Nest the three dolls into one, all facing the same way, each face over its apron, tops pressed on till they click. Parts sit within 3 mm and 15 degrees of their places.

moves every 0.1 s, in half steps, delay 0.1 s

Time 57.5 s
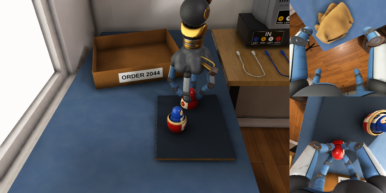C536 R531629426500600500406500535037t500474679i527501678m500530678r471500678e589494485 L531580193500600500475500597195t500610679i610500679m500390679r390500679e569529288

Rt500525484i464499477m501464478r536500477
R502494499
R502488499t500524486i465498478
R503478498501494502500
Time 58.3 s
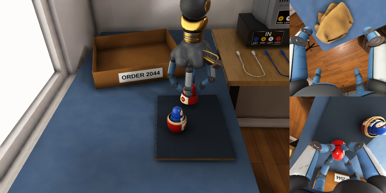C536 R530621424500600500401500516035t500475678i526501678m499530678r472500678e589486484 L532580193500600500475500597195t500610679i610500679m500390679r390500679e569529288

R484448461500428500500e470460475
R481452457500424500500e463468470
R480460452500422500500e463476470
R477464449500424500500e458486467
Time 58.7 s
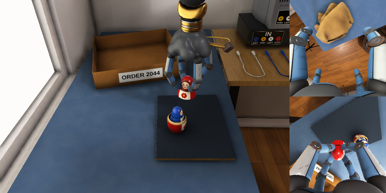C536 R526610416500600500408500460035t500475678i526501678m499530678r472500678e582477478 L531580193500600500475500597195t500610679i610500679m500390679r390500679e569529288

R479472445500424500500e458494467
R479476448500424500500e458498467
R480482452500424500500e462500469
R481486457500422500500e466502471
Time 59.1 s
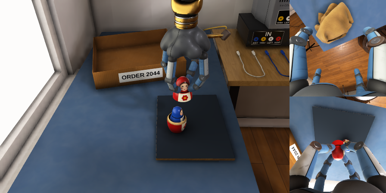C536 R521604404500600500447500415035t500475678i526501678m499530678r472500678e574475471 L531580193500600500475500597195t500610679i610500679m500390679r390500679e569529288

R486490463500422500500e469508474
R488494469500428500500e474510480
R493500475500438500500e477510480
R496502483500454500500i465497478m502464478r535501478
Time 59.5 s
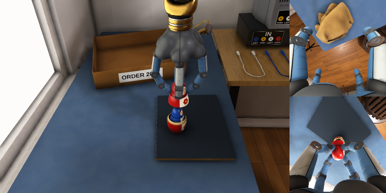C536 R517603396500600500502500400035t500475678i526501678m499530678r472500678e569476467 L531580193500600500475500597195t500610679i610500679m500390679r390500679e569529288

R498502488500470503500
R501502494500484503500
R503500500500494500500
hold
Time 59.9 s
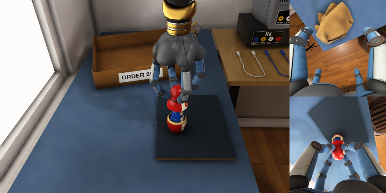C536 R516604394500600500522500402035t500475678i526501678m500530678r472501678e568477466 L531580193500600500475500597195t500610679i610500679m500390679r390500679e569529288

hold
hold
R503510500
R501526502500498500500
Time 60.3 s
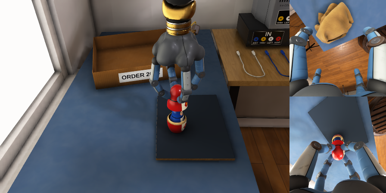C536 R516604395500600500522500403035t500475678i526501678m500530678r472501678e568477466 L531580193500600500475500597195t500610679i610500679m500390679r390500679e569529288

R501542502
R503548500500498500500e484538492
R503538498e485530491
R503526498501498502500e489520493
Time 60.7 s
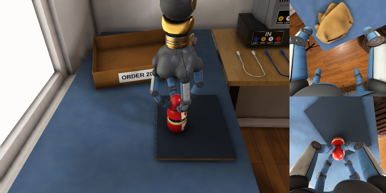C536 R516615395501600500524500403035t500475678i526501678m500530678r472501678e566484466 L531580193500600500475500597195t500610679i610500679m500390679r390500679e569528288

R503516498e491516492
R502510499e493512495
R503510500e495512497
R503510500
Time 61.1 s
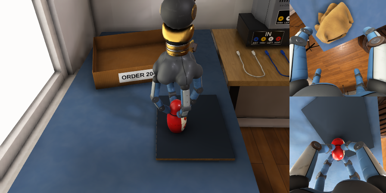C536 R516618395500600500525500403035t500475678i527501678m500530678r472501678e565486465 L532580193500600500475500597195t500610679i610500679m500390679r390500679e569528288

R504514499
R503516498
R503516500t500524485i465500477m500464478r535499478
R503516500
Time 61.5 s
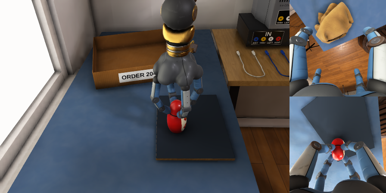C536 R516618395500600501525501403034t500475678i527501678m500529677r472501677e565487465 L532580193500600500475500597195t500610679i610500679m500390679r390500679e569528288

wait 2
R503506500
R504496499
R504488499
R504484499
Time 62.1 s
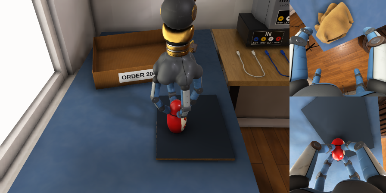C536 R516618395500600500525500403034t500475677i526501677m499529677r472500678e565486465 L531580193500600500475500597195t500610679i610500679m500390679r390500679e569529288

R503486498
R503492498
hold
hold
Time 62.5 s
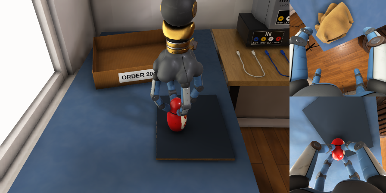C536 R516616395500600500525500403034t500475677i526501677m499529677r472500678e566485465 L532580193500600500475500597195t500610679i610500679m500390679r390500679e569528288

R502504499
R502508499
R503506498
R504504499
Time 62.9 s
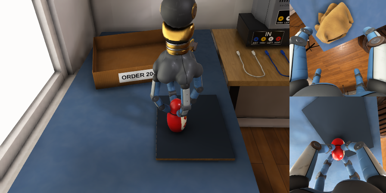C536 R516617395500600500525500403034t500475677i526501677m499529677r472500678e565486465 L531580193500600500475500597195t500610679i610500679m500390679r390500679e569529288

hold
hold
R502498499i465498478r535501478
hold
hold
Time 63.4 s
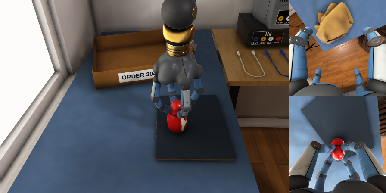C536 R516618395500600500525500403035t500475677i526501677m499529677r472500678e565487465 L532580193500600500475500597195t500610679i610500679m500390679r390500679e569529288

hold
Rt500513494i481499491m501481491r519500491
Rt500501500i499500500m500499500r501500500
Rt500499500i501500500m500501500r499500500
Rt500499499i501500499m500501499r499500499
